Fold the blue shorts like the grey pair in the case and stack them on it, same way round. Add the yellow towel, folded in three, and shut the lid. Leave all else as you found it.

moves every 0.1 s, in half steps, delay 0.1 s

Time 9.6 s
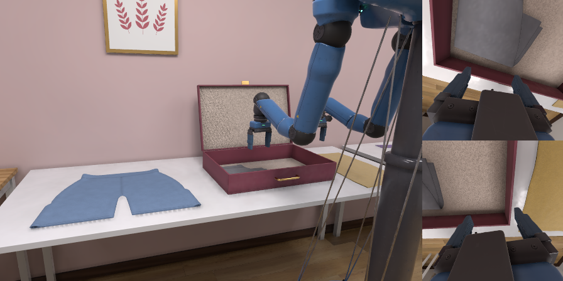C514 R641588622500600500589500546094e682554558 L559588586500600500589500546094e587552515

hold
B500502501
B501508505
B502516509
B503524513
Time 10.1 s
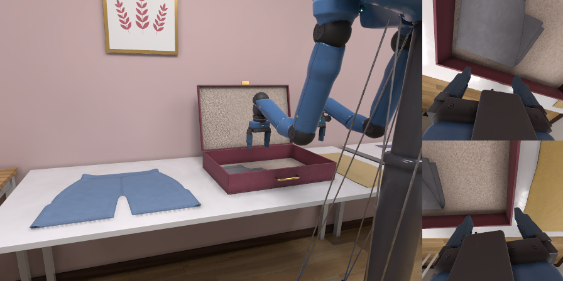C514 R639588621499600500588501547094e680554557 L557588584499600500588501547094e586552514

B503532518
B504538522
B504544525
B504550529
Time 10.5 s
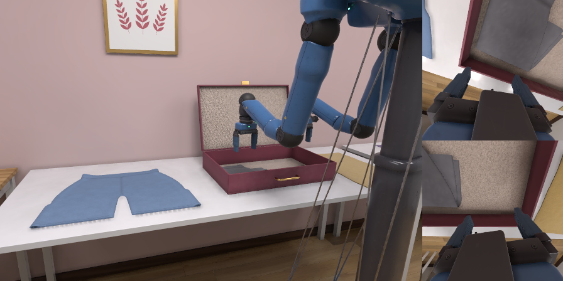C514 R617588614500600500585500552094e665554554 L537588573500600500585500552094e573552505

B505554531
B506558533
B505561535
B505564537
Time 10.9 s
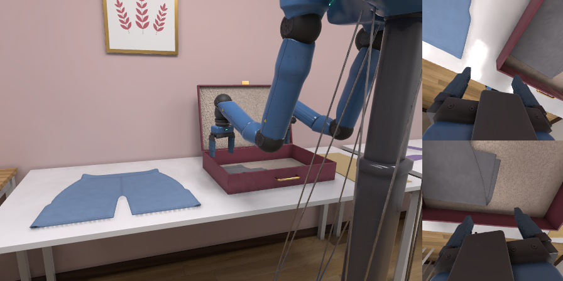C514 R583588600500600500580500560094e638554545 L508588551500600500580500560094e551552488

B505565537
B506565537
B505563537
B505561535
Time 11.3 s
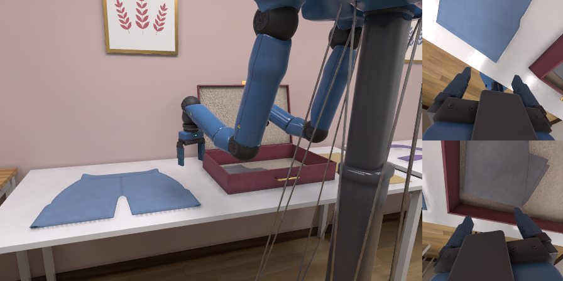C514 R545588580500600500572500569094e606554531 L476588522500600500572500569094e526552465

B505558533
B505554531
B505549529
B504544526
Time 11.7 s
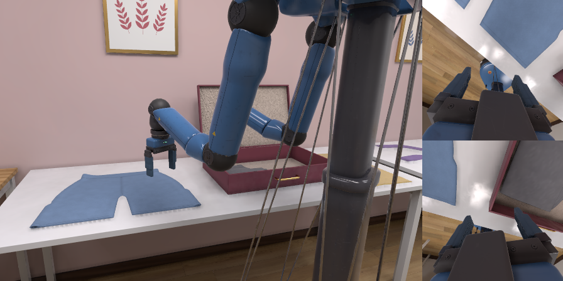C514 R515588558500600500565500576094e580554516 L452588494500600500565500576094e507552441

B504538522
B503531518
B503524513
B502516509
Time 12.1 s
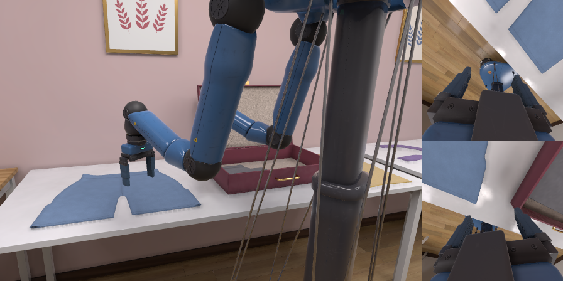C514 R496588543500600500560500580094e562554504 L438588475500600500560500580094e495552425

B501508505
hold
hold
hold
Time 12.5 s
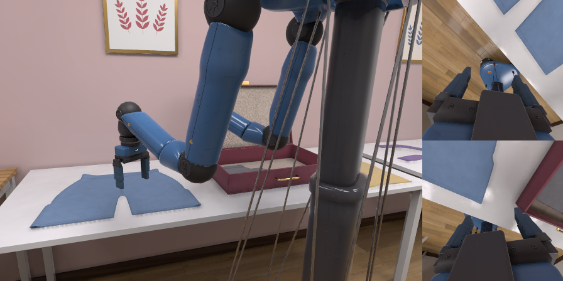C514 R493588540500600500559500581094e558554501 L435588471500600500559500581094e492552420

hold
hold
hold
B501501500
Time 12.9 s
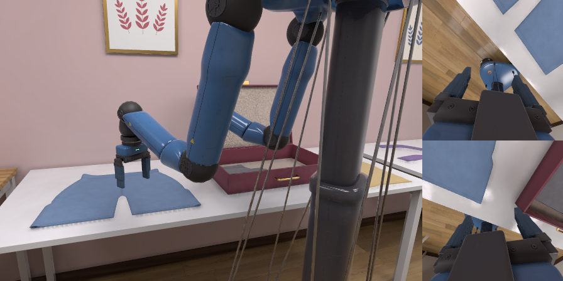C514 R493588540500600500559500581094e558554501 L436588472500600500559500581094e493552420

B504502500
B507505500
B511508500
B514511500
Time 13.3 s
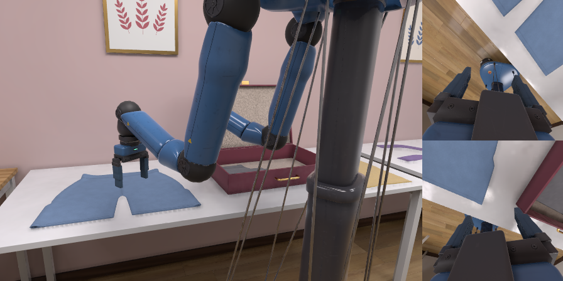C514 R491588541500600500559500581094e556554501 L434588472500600500559500581094e491552420

B518513500
B521516500
B524518500
B526520500
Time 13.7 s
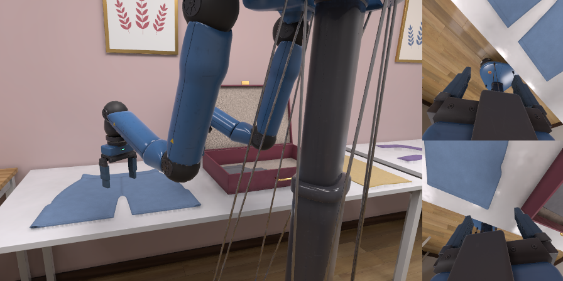C514 R480588540500600500559500581094e547554501 L423588471500600500559500581094e481552420

B529521500
B531523500
B533525500
B535526499
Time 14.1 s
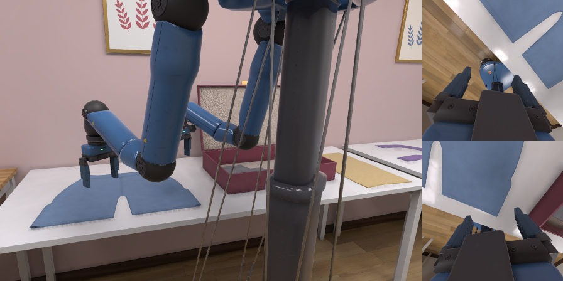C514 R464588540500600500559500581094e531554501 L406588471500600500559500581094e465552420

B536526500
L500500500 B537528500
B538528500
B538528500
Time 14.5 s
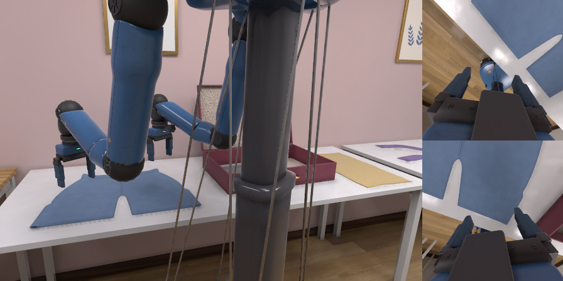C514 R443588540500600500559500581094e511554500 L386588471500600500559500581094e445552420

B537528500
B537528500
B537527500
B536526500
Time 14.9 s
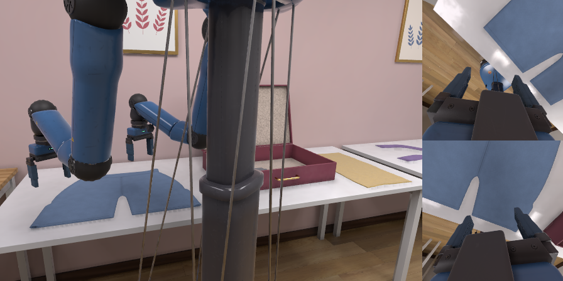C514 R422588540500600500559500581094e490554500 L365588471500600500559500581094e424552420

B533525500
B532524500
B530522500
B528520500
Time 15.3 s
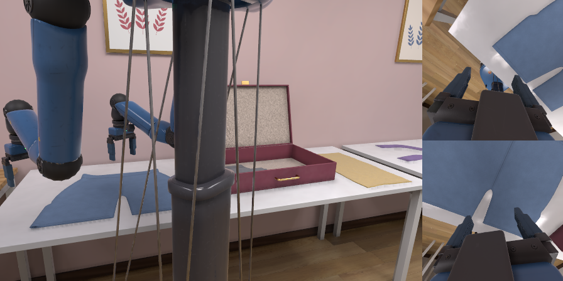C514 R404588540500600500559500581094e471554500 L346588471500600500559500581094e405552420

B525519500
B522517499
B519514500
B516512500
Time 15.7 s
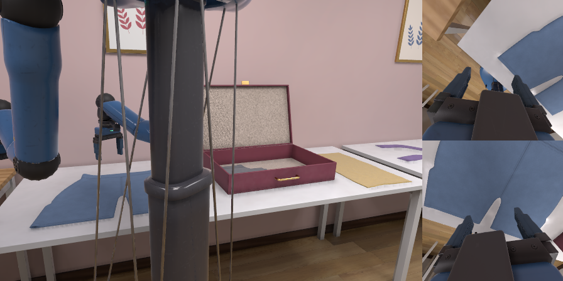C514 R390588540500600500559500581094e457554500 L333588471500600500559500581094e391552420

B512509500
B509507500
B506504500
hold
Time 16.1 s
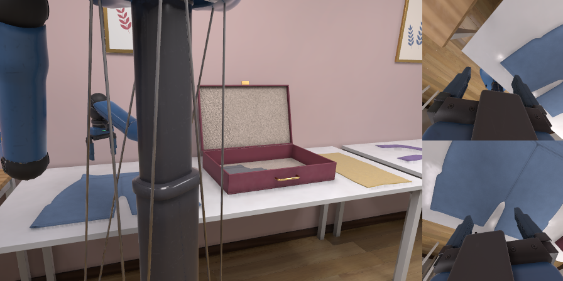C514 R384588540500600500559500581094e450554500 L327588471500600500559500581094e384552420

hold
hold
R502502499 L502502499
R500514500e500514500 L500514500e500514500
